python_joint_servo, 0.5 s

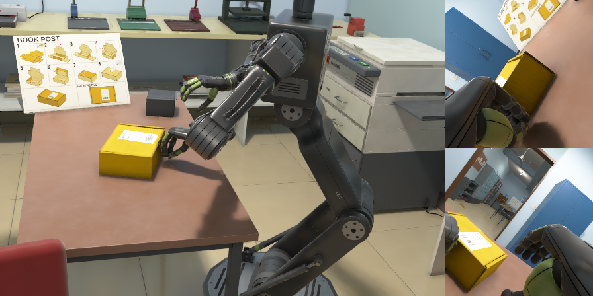R joints 48 49 -97 140 -33 -58 84, 356 -18 153, 52 38 -76, 62 45 65, 55, tips 15 12 124, 21 82 126, 4 82 125, -13 82 121, -28 84 109. L joints 38 52 -98 128 -35 -74 83, 374 147 28, 49 10 -87, -83 34 -44, 0, tips 15 -42 123, 22 -51 126, 5 -50 125, -12 -51 122, -27 -52 110. Torso joints 434. Base. Camera -146 1644 762, 21 -89 -40, -96 -26 8
right.servo_j([0.835, 0.847, -1.684, 2.443, -0.583, -1.018, 1.469])
right.gripper.move(0.055)
right.move_thumb(0.015, 0.012, 0.124)
right.move_index(0.021, 0.082, 0.126)
right.move_middle(0.004, 0.082, 0.125)
right.move_ring(-0.013, 0.082, 0.121)
right.move_little(-0.028, 0.084, 0.109)
left.servo_j([0.663, 0.902, -1.713, 2.242, -0.604, -1.298, 1.443])
left.gripper.move(0.000)
left.move_thumb(0.015, -0.042, 0.123)
left.move_index(0.022, -0.051, 0.126)
left.move_middle(0.005, -0.050, 0.125)
left.move_ring(-0.012, -0.051, 0.122)
left.move_little(-0.027, -0.052, 0.110)
torso.move(0.434)
base.move(0.000, 0.000, 0.000)

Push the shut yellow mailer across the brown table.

right.servo_j([0.834, 0.846, -1.685, 2.441, -0.585, -1.017, 1.470])
left.servo_j([0.776, 0.903, -1.664, 2.113, -0.472, -1.142, 1.452])
left.move_thumb(0.015, -0.044, 0.123)
left.move_index(0.021, -0.048, 0.125)
left.move_little(-0.028, -0.052, 0.110)
